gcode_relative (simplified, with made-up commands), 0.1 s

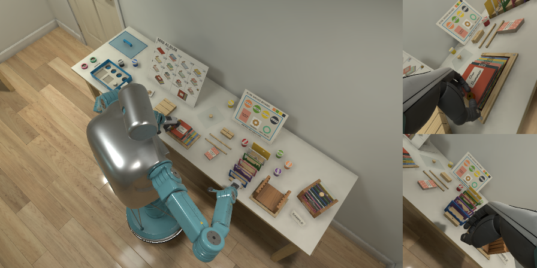R 328 -361 972, 0 0 -100, 95 30 0, 11, tips 15 33 125, 22 60 126, 4 60 125. L 307 197 829, 0 -1 -100, -99 13 0, 11, tips 17 -29 107, 18 -65 108, 6 -44 74. Base. Camera -90 -664 2438, 28 40 -87, 82 -57 1

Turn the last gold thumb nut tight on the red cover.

T1 G91 G1 X0.0 Y0.0 Z0.0 A0.0 B0.0 C0.0 S11.5
T2 G91 G1 X-0.8 Y0.4 Z0.0 A-0.1 B0.0 C11.6 S9.4
T2 M100 (index) -1.0 1.1 -1.0
